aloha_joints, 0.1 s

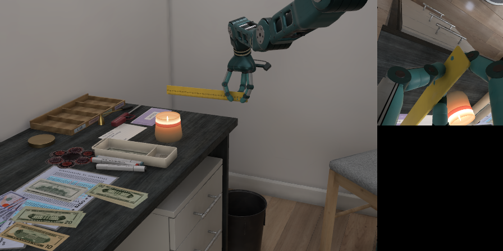R joints 49 57 34 -15 -74 -137, 451 -428 103, 0 30 -95, 0 95 30, 15, tips 0 -1 149, 20 12 152, -20 12 153. Torso joints 645. Camera -84 1149 644, 39 -85 -36, -91 -41 -2
[0.858, 0.997, 0.596, -0.263, -1.299, -2.397, 0.10, 0.000, -0.001, 0.149, 0.020, 0.012, 0.152, -0.020, 0.012, 0.153, 0.645]

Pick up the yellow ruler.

[0.816, 0.865, 0.898, -0.291, -1.446, -2.388, 0.11, 0.000, 0.019, 0.134, 0.013, 0.008, 0.149, -0.013, 0.008, 0.149, 0.645]
